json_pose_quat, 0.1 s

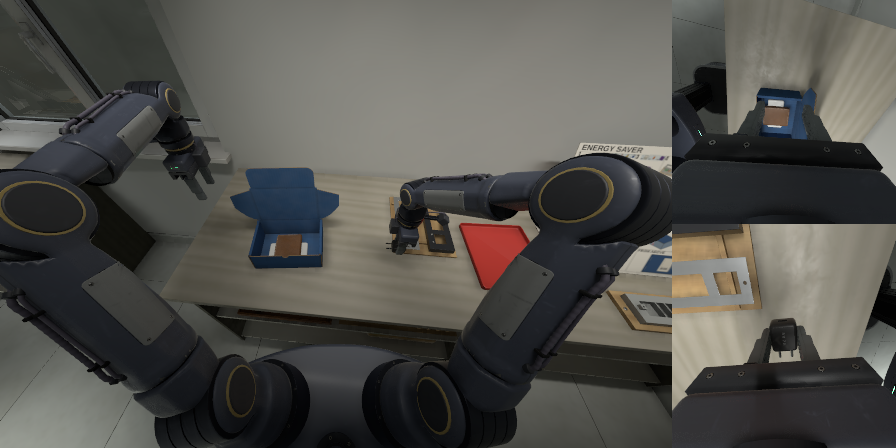R 456 -201 920, 0 0 -100, -100 7 0, 35. L 520 358 1107, 1 0 -100, 100 3 1, 54. Base. Head 0 50. Camera 50 0 1514, 64 0 -77, 0 -100 0
{"right": {"position": [0.456, -0.201, 0.920], "rotation": [0.001, -0.682, 0.731, -0.001], "gripper": 0.035}, "left": {"position": [0.520, 0.358, 1.107], "rotation": [0.004, 0.696, 0.718, 0.002], "gripper": 0.054}, "base": [0.000, 0.000, 0.000], "head": [0.000, 0.874]}

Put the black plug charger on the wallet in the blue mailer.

{"right": {"position": [0.466, -0.146, 0.922], "rotation": [0.003, -0.690, 0.723, 0.002], "gripper": 0.000}, "left": {"position": [0.533, 0.338, 1.143], "rotation": [0.009, 0.696, 0.718, 0.006], "gripper": 0.047}, "head": [0.001, 0.874]}
